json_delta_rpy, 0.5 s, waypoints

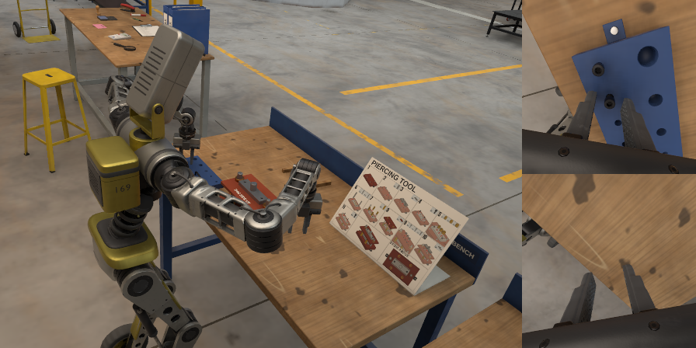R 374 -360 191, 0 0 -100, 87 -50 0, 35. L 351 372 48, 0 0 -100, 86 -50 0, 32. Base. Camera -392 -1165 1032, 51 69 -51, 83 -55 10

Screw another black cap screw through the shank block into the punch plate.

{"right": {"position": {"x": 0.0, "y": 0.1, "z": 0.1}}, "left": {"position": {"x": 1.0, "y": 0.1, "z": -0.3}, "rotation": {"roll": 0.0, "pitch": -0.2, "yaw": 0.0}, "grip": 0.00}, "base": {"forward": 0.1, "left": 0.0, "turn_left": 0.0}}
